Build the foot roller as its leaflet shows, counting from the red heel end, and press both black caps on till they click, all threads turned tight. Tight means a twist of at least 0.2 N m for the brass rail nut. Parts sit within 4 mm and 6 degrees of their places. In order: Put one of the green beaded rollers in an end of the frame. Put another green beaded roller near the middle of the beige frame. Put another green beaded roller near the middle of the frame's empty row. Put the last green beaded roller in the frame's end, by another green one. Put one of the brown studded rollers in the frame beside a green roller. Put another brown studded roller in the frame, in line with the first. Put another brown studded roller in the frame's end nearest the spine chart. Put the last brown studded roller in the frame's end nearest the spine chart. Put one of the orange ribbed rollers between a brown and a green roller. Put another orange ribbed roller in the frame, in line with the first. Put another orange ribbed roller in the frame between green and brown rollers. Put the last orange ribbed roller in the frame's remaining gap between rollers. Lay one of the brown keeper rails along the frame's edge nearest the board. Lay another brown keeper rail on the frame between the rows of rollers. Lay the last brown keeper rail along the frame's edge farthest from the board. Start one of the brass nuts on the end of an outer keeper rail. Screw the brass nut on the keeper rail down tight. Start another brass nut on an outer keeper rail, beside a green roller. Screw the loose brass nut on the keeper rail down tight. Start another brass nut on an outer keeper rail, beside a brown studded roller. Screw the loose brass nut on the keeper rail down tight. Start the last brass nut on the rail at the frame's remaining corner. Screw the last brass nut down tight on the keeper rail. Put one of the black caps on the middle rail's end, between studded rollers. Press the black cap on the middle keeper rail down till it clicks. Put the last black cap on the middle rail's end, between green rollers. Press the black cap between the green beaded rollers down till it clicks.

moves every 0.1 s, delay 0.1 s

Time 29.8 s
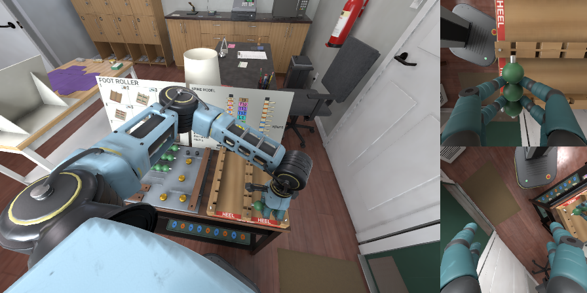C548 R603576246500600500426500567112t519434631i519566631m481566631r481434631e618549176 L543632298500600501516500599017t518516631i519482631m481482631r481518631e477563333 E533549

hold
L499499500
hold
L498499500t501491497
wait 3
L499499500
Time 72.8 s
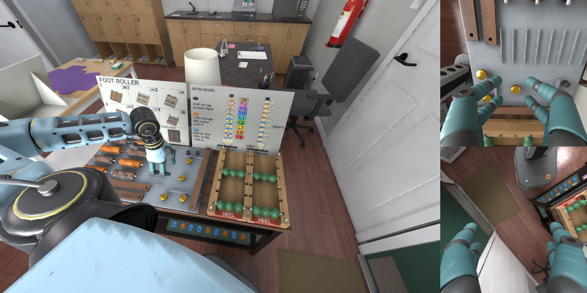C548 R603575246500600500426500567112t519434631i519566631m481566631r481434631e619549177 L443629335501600500515500599036t518526631i519474631m481474631r481526631e390553284 E533549

L433499505e493494459
L432499505
L432500505
L433501504
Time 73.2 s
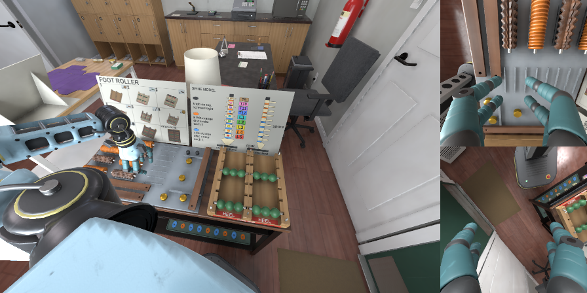C548 R603575246500600500426500567112t519434631i519566631m481566631r481434631e619549177 L423628337501600500516500599036t518526631i519474631m481474631r481526631e388550271 E533549

L436503504e499500483
L447511503
L462520502
L478522501
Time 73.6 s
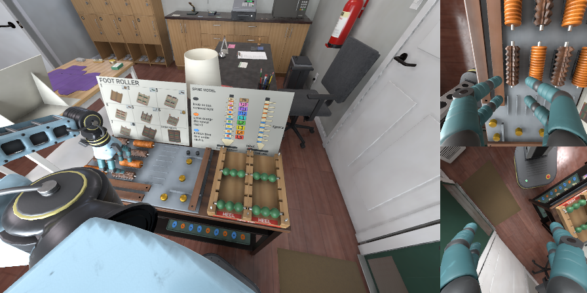C548 R603576246500600500426500567112t519434631i519566631m481566631r481434631e619549177 L403632338501600500516500599036t518526631i519474631m481474631r481526631e388552268 E533549

L490517501
L496510500
L499505499
hold
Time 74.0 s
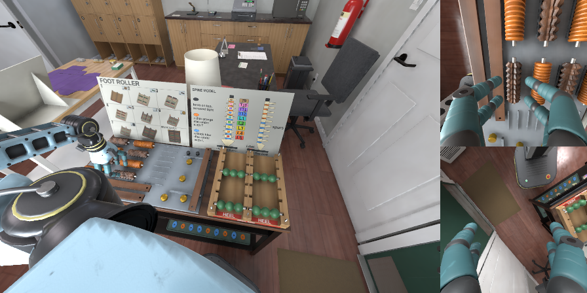C548 R603577246500600500426500567112t519434631i519566631m481566631r481434631e619549176 L399638338500600500516500599036t518526631i519474631m481474631r481526631e388552269 E533549

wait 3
L501500500
hold
L501500499
L501499499
